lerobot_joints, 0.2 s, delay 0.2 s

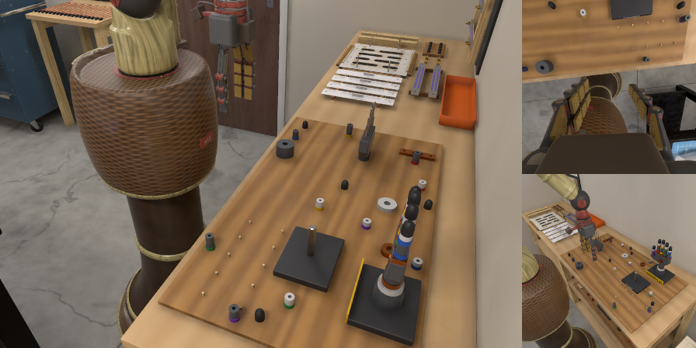R joints 17 -13 33 123 -1 37 -16, 362 -104 318, 0 -1 -100, 0 -100 1, 72. Torso joints 416. Base. Camera 783 -794 693, -37 72 -58, 89 46 0
{"j1.pos": 17.0, "j2.pos": -13.5, "j3.pos": 33.2, "j4.pos": 123.1, "j5.pos": -1.0, "j6.pos": 37.1, "j7.pos": -16.0, "grip.pos": 55, "t1.pos": 415.9, "forward.pos": 0.0, "left.pos": 0.0, "turn_left.pos": 0.0}

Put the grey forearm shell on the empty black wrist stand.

{"j1.pos": 2.1, "j2.pos": -10.6, "j3.pos": 37.9, "j4.pos": 123.9, "j5.pos": 0.4, "j6.pos": 28.8, "j7.pos": -2.3, "grip.pos": 55, "t1.pos": 415.9, "forward.pos": 0.2, "left.pos": -0.1, "turn_left.pos": 0.0}
